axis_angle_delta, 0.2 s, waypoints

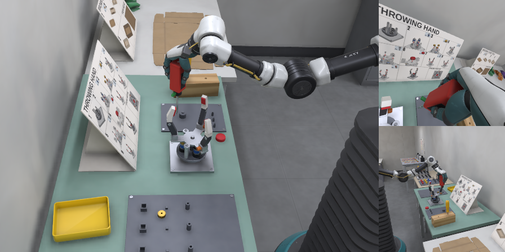R 663 -381 277, -1 0 -100, 68 -74 -1, 36, tips 16 21 124, 21 72 126, 5 72 125, -12 69 122, -27 68 109. Base. Camera 916 667 1013, -21 -72 -66, -97 23 6

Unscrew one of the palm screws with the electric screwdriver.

position: -1.1 5.9 0.2; rotation: 0.09 -0.09 0.99 4.1; gripper: 2.1; thumb: 0.2 4.0 -1.6; index: 0.0 -2.3 -0.7; middle: 0.0 -1.2 -0.4; ring: 0.1 -0.6 -0.1; little: 0.0 0.0 0.0
base: 0.0 0.0 0.0
